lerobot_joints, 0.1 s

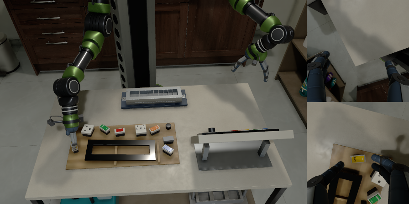R joints 49 20 64 21 -47 130, 472 -653 877, -5 -19 -98, -98 21 1, 64, tips 0 -41 145, 12 40 147, -12 40 147. L joints -1 49 31 22 -113 34, 658 170 966, 0 0 -100, -86 -51 0, 126, tips 0 75 145, 12 -74 147, -12 -74 147. Torso joints 770. Base. Camera 1206 -717 1762, -59 37 -72, 55 83 -2
{"right_j1.pos": 48.7, "right_j2.pos": 19.7, "right_j3.pos": 64.3, "right_j4.pos": 20.8, "right_j5.pos": -47.2, "right_j6.pos": 130.4, "right_grip.pos": 51, "right_thumb_x.pos": 0.0, "right_thumb_y.pos": -41.4, "right_thumb_z.pos": 145.2, "right_index_x.pos": 11.5, "right_index_y.pos": 40.0, "right_index_z.pos": 146.5, "right_middle_x.pos": -11.5, "right_middle_y.pos": 40.0, "right_middle_z.pos": 146.5, "left_j1.pos": -1.3, "left_j2.pos": 48.5, "left_j3.pos": 30.7, "left_j4.pos": 21.6, "left_j5.pos": -113.1, "left_j6.pos": 34.2, "left_grip.pos": 100, "left_thumb_x.pos": 0.0, "left_thumb_y.pos": 75.2, "left_thumb_z.pos": 145.4, "left_index_x.pos": 11.5, "left_index_y.pos": -74.1, "left_index_z.pos": 146.5, "left_middle_x.pos": -11.5, "left_middle_y.pos": -74.1, "left_middle_z.pos": 146.5, "t1.pos": 770.1, "forward.pos": 0.0, "left.pos": 0.0, "turn_left.pos": 0.0}

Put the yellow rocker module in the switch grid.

{"right_j1.pos": 48.7, "right_j2.pos": 19.4, "right_j3.pos": 66.0, "right_j4.pos": 20.4, "right_j5.pos": -48.4, "right_j6.pos": 131.0, "right_grip.pos": 52, "right_thumb_x.pos": 0.0, "right_thumb_y.pos": -41.7, "right_thumb_z.pos": 145.2, "right_index_x.pos": 11.5, "right_index_y.pos": 40.4, "right_index_z.pos": 146.5, "right_middle_x.pos": -11.5, "right_middle_y.pos": 40.4, "right_middle_z.pos": 146.5, "left_j1.pos": -1.2, "left_j2.pos": 47.3, "left_j3.pos": 34.2, "left_j4.pos": 21.9, "left_j5.pos": -115.1, "left_j6.pos": 35.1, "left_grip.pos": 100, "left_thumb_x.pos": 0.0, "left_thumb_y.pos": 75.2, "left_thumb_z.pos": 145.4, "left_index_x.pos": 11.5, "left_index_y.pos": -74.1, "left_index_z.pos": 146.5, "left_middle_x.pos": -11.5, "left_middle_y.pos": -74.1, "left_middle_z.pos": 146.5, "t1.pos": 755.8, "forward.pos": 0.0, "left.pos": 0.1, "turn_left.pos": 0.0}
